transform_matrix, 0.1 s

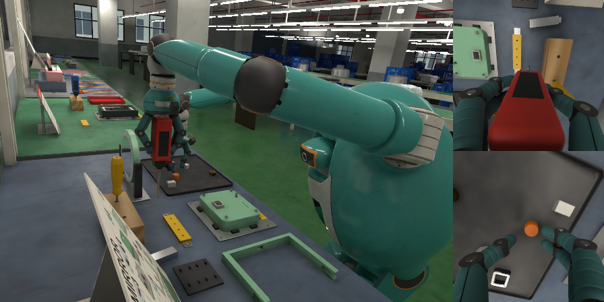R 572 -257 54, 1 -1 -100, 63 78 0, 36, tips 0 -27 146, 12 27 147, -12 26 147. L 577 75 232, 1 0 -100, 87 49 1, 36, tips 0 26 145, 12 -27 146, -12 -27 146. Base. Camera 447 816 483, -5 -95 -31, -100 2 9
right matrix: -0.779 0.627 0.008 0.572 0.627 0.779 -0.007 -0.257 -0.010 0.000 -1.000 0.054; gripper: 0.036; thumb: 0.000 -0.027 0.146; index: 0.012 0.027 0.147; middle: -0.012 0.026 0.147
left matrix: -0.487 0.873 0.013 0.577 0.873 0.487 0.000 0.075 -0.006 0.011 -1.000 0.232; gripper: 0.036; thumb: 0.000 0.026 0.145; index: 0.012 -0.027 0.146; middle: -0.012 -0.027 0.146
base: 0.000 0.000 0.000

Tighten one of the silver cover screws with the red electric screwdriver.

right matrix: -0.779 0.627 0.008 0.571 0.627 0.779 -0.007 -0.257 -0.011 0.000 -1.000 0.054
left matrix: -0.487 0.873 0.008 0.535 0.873 0.487 -0.004 0.032 -0.007 0.005 -1.000 0.228; gripper: 0.021; thumb: 0.000 -0.002 0.134; index: 0.012 -0.007 0.140; middle: -0.012 -0.006 0.140
